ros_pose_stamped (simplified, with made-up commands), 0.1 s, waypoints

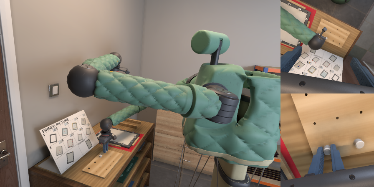R 700 -151 38, 0 0 -100, 20 98 0, 16. L 634 -97 511, 0 0 -100, 0 100 0, 110. Base. Camera 317 983 794, 13 -96 -25, -99 -15 6
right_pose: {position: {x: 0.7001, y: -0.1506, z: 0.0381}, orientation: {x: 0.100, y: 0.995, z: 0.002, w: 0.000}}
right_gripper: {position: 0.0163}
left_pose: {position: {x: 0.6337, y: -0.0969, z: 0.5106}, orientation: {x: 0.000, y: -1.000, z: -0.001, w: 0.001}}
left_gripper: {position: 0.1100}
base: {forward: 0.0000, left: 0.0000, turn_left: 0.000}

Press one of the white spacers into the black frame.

right_pose: {position: {x: 0.6990, y: -0.1519, z: 0.0541}, orientation: {x: 0.100, y: 0.995, z: 0.001, w: 0.001}}
right_gripper: {position: 0.0000}
left_pose: {position: {x: 0.6343, y: -0.0967, z: 0.5103}, orientation: {x: 0.000, y: -1.000, z: -0.001, w: 0.000}}
base: {forward: -0.0004, left: 0.0000, turn_left: 0.000}
